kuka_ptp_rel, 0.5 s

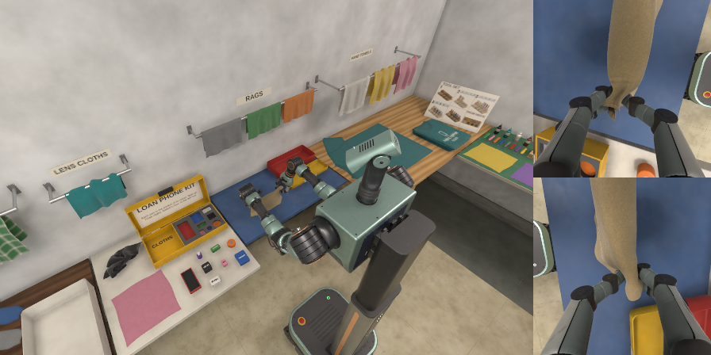R joints 32 -9 70 5 -88 4, 636 -105 882, 23 25 -94, 97 -2 24, 3, tips 0 -3 145, 12 12 150, -12 23 145. L joints 31 -10 73 4 -88 8, 633 100 881, 25 -24 -94, -97 -9 -24, 5, tips 0 6 144, 12 -10 150, -12 -23 144. Torso joints 763. Base. Camera -246 618 2072, 59 -42 -69, -60 -80 -3

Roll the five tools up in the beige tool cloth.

R: PTP_REL {A1 0.05, A2 -0.05, A3 -0.10, A4 -0.07, A5 0.04, A6 0.02}
R: GRIP(0.0)
L: PTP_REL {A1 0.03, A2 0.07, A3 -0.08, A4 0.10, A5 0.03, A6 -0.01}
L: GRIP(0.0)
SET_base({forward 3.6, left -11.4, turn_left -0.08})
